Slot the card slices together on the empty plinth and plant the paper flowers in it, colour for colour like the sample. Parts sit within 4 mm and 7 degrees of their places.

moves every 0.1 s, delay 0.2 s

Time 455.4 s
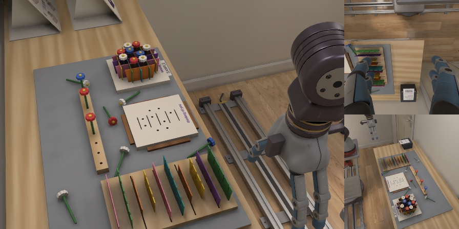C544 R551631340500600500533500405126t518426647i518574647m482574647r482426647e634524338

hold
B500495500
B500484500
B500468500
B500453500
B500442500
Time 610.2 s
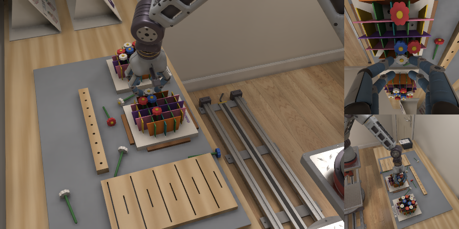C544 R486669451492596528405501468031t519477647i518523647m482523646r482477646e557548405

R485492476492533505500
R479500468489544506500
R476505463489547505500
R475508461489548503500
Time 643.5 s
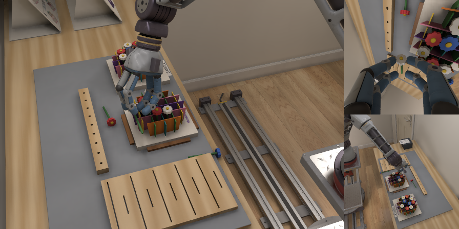C544 R482661422477585452573548549021t518482647i518518647m482515646r482485646e560550414

R522486524523472529500
R522486524526472527500
R521486524529472525500
R520487523531473522500
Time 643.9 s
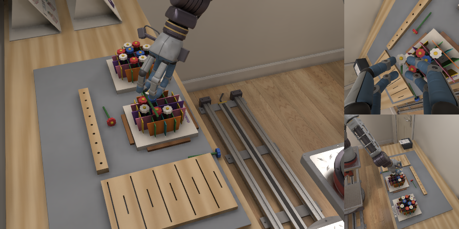C544 R491656431458582460523552582021t518482647i518518647m482515646r482485646e572542413

R519490521531475518500
R515503516524481512500
R509515510515489507500
R503520505506495503500
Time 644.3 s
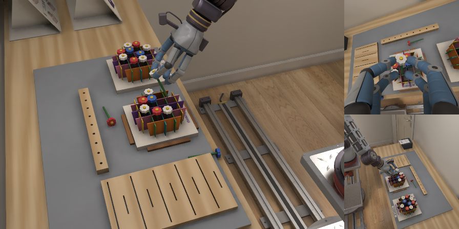C544 R498651442444579476478514597020t518482647i518518647m482515646r482485646e583536410

R501517501
R500511500
hold
hold
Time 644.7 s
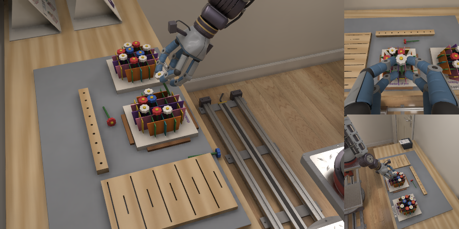C544 R501657444441578480468500595020t518482646i518518647m482515646r482485646e582537413

hold
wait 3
R504507500
R508514501501500498500
R510512502503500490500
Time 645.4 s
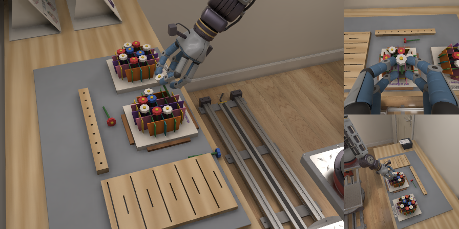C544 R501658444441579480468500595020t518482646i518518647m482515646r482485646e582538414

R509503502506500481500
R507497502508500476500
R505497502509500475500
R505497502509500474500
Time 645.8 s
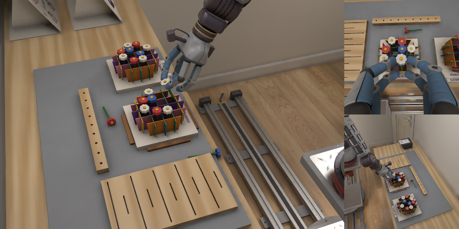C544 R505662445456588485467500595020t518482646i518518647m482515646r482485646e581538413

R505496502510500471500
R506497503511500468500
R505497503512500466500
R504497502511500468500
